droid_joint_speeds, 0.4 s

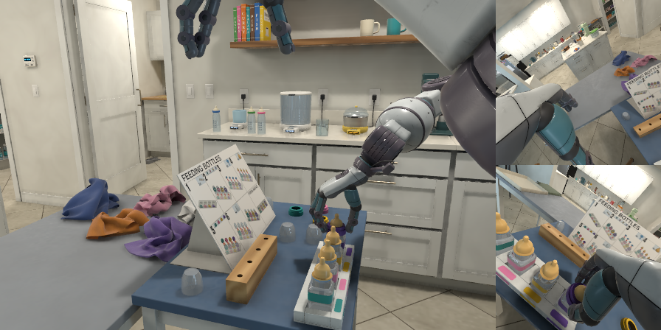R joints 106 67 -101 132 39 -63 73, 587 -217 105, -1 1 -100, 99 12 -1, 46, tips 21 23 153, 30 90 154, 5 90 154. L joints 121 46 -56 104 72 -104 49, 715 213 568, 0 0 -100, -100 0 0, 119, tips 22 14 152, 30 -130 154, 6 -130 154. Torso joints 465. Base. Camera 529 785 535, 29 -93 -25, -96 -29 -2

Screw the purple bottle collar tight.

[-0.14, -0.42, 0.18, -0.05, 0.08, -1.28, 1.51, 0.74, 0.000, 0.000, 0.000, 0.000, 0.000, 0.000, 0.000, 0.000, 0.000, 0.01, 0.00, 0.00, 0.01, 0.00, -0.01, 0.01, 0.00, 0.000, 0.000, 0.000, 0.000, 0.000, 0.000, 0.000, 0.000, 0.000, -0.002, 0.000, 0.000, 0.000]
